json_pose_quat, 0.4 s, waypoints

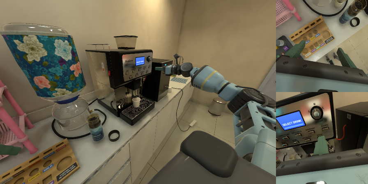R 573 -579 416, 97 24 -10, 24 -97 0, 0. L 464 199 292, 36 -24 -90, -56 -83 -1, 100. Base. Head -35 27. Camera 83 -53 573, 73 -52 -45, -58 -82 0
{"right": {"position": [0.573, -0.579, 0.416], "rotation": [0.083, -0.737, -0.089, -0.665], "gripper": 0.000}, "left": {"position": [0.464, 0.199, 0.292], "rotation": [0.061, 0.933, -0.284, 0.212], "gripper": 0.100}, "base": [0.000, 0.000, 0.000], "head": [-0.618, 0.470]}

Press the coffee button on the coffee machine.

{"right": {"position": [0.591, -0.580, 0.412], "rotation": [0.083, -0.738, -0.089, -0.664]}, "left": {"position": [0.464, 0.199, 0.291]}}
